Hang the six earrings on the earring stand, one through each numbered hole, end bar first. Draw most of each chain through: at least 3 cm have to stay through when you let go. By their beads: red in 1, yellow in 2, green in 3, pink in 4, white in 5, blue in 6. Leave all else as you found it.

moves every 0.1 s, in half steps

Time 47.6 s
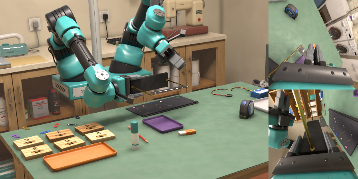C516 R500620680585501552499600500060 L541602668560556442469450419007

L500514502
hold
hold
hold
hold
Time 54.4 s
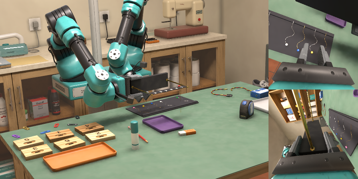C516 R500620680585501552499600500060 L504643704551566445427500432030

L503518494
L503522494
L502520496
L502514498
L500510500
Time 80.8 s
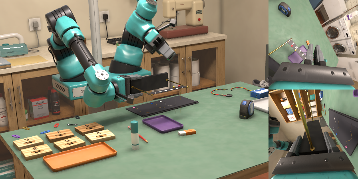C516 R500620680585501552499600500060 L531589661560556442469450419007

hold
hold
hold
hold
hold
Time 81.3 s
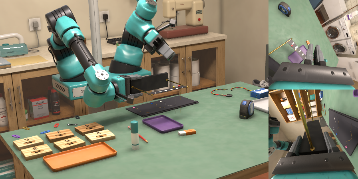C516 R500620680585501552499600500060 L531590661560556442469450419007

L500506500
L500512500
L500516500
L500518500
L500524500
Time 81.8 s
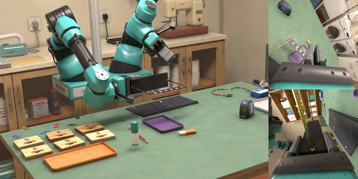C516 R500620680585501552499600500060 L531593661560556442469450419007

L500530500
L500534500
L500536500
L500532500
L498526500
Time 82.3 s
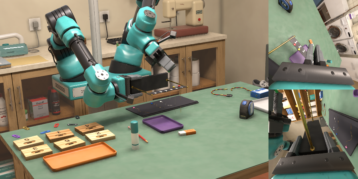C516 R500620680585501552499600500060 L531602661560556442469450419007

L498514500
hold
hold
hold
L500502500502502500500
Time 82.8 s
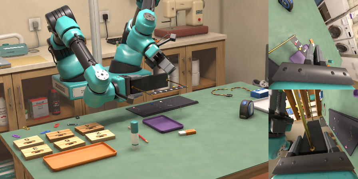C516 R500620680585501552499600500060 L531604661560556442469450419007

L500506500506506497500
L500510498511510495500
L498514498513514493500
L500518498517518492500
L498522496521520490500
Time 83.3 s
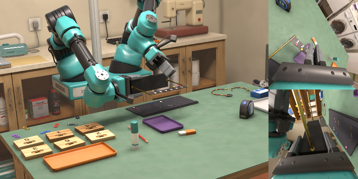C516 R500620680585501552499600500060 L531607661556559442458460419007

L500524496521520490500
L498524496519522490500
L498524496519520490500
L496522498517518492500
L498520498513514493500
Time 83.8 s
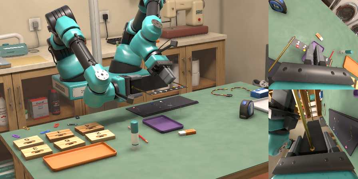C516 R500620680585501552499600500060 L530613660551565444440480423007

L500516498511510495508
L500512498508506497500
L500508500504504498500
hold
hold
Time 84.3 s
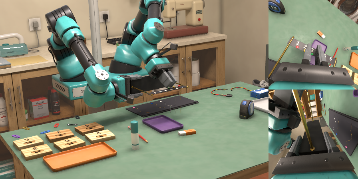C516 R500620680585501552499600500060 L530616659550567445435487425015

hold
hold
L497490506
L495482511500500498500
L491476525500502498500
L489472541502502498515
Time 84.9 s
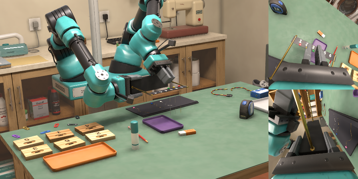C516 R500620680585501552499600500060 L529612664550567444434488426015

L485466561
L481468576502502498500
L481470590502504496500
L482476601502502496500
L480478602502502496500
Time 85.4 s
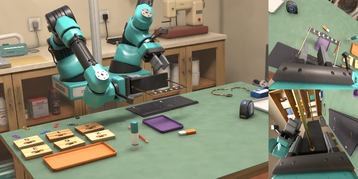C516 R500620680585501552499600500060 L524604687550566444432490427030

L480480600504502496500
L479484594504502496500
L476494586502504496500
L472510567502504496500
L469528545504502496500
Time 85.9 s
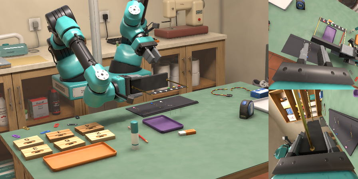C516 R500620680585501552499600500060 L517603709550566444429494430030

L461550520
L456566499502502498500
L452580484502502496500
L451586474502502496500
L449588470
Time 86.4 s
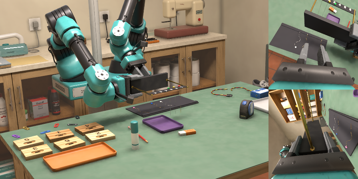C516 R500620680585501552499600500060 L505623707551566445428498431030

L453588472502502498500
L456578477
L462564479500502498500
L472548485500502498500
L483532490
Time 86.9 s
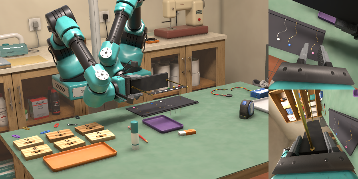C516 R500620680585501552499600500060 L495641701552565445427500432030

L491516495
hold
hold
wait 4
L502508498500500500488
L504518496
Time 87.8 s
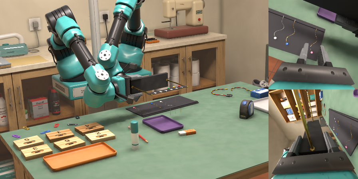C516 R500620680585501552499600500060 L494643700552565445427500432030

L504520496
L502518496
L502516498
L502512500
L500508500
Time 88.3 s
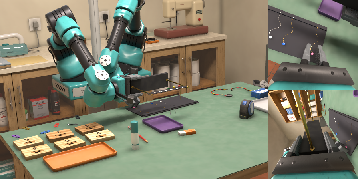C516 R500620680585501552499600500060 L495648700552565445427500432018

hold
L500502500
L500502500500500500489
hold
hold
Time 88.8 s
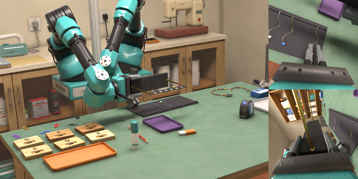C516 R500620680585501552499600500060 L495648700552565444427500432008

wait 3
L500498500
L500494500
L500482500498500502500
L500472500498498502500
L502456500496496504500
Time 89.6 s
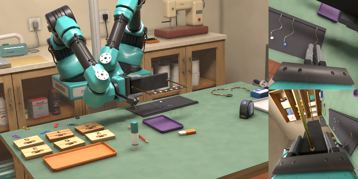C516 R500620680585501552499600500060 L495645700552565444427499431008

L502442500493492505500
L502426500491490505500
L502412498489488507500
L504402498487488509500
L504396498485486508500
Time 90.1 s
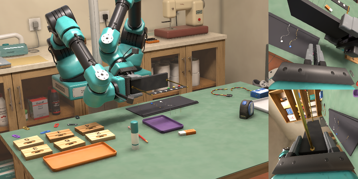C516 R500620680585501552499600500060 L495623699553563443434488426008

L506394499485484510500
L506396499485484510500
L509400493485484510500
L512408487485484510500
L519418478485486510500
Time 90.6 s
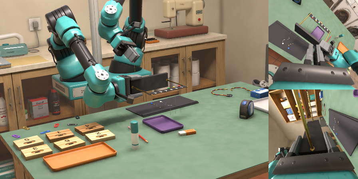C516 R500620680585501552499600500060 L498596698556560442448471420008

L524432467487486509500
L534452454487486507500
L541466440487488507500
L548484431489490507500
L551494425491492507500
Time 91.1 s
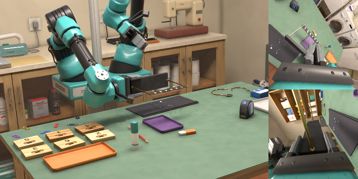C516 R500620680585501552499600500060 L507583684558557442461458418008

L551504423491492505500
L551508425492494503500
L546514431494496503500
L541514440496496504500
L530516453496498502500
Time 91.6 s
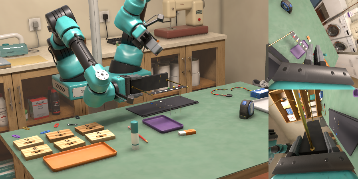C516 R500620680585501552499600500060 L521585665559557443468451419008

L524516465496498500500
L515512476
L510510483
L505506491
hold
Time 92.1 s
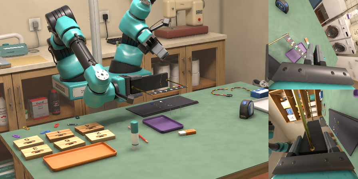C516 R500620680585501552499600500060 L525589658560556443469450419008

L500502500
L500502500
hold
hold
hold
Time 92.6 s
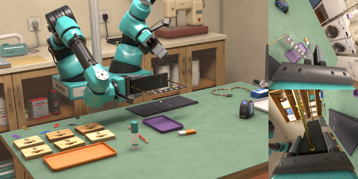C516 R500620680585501552499600500060 L525589658560556442469450419008

hold
hold
hold
hold
hold
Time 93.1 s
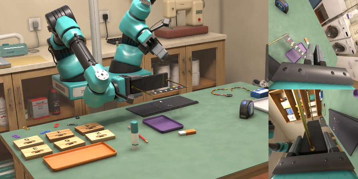C516 R500620680585501552499600500060 L525589658560556442469450419008

hold
hold
hold
hold
hold
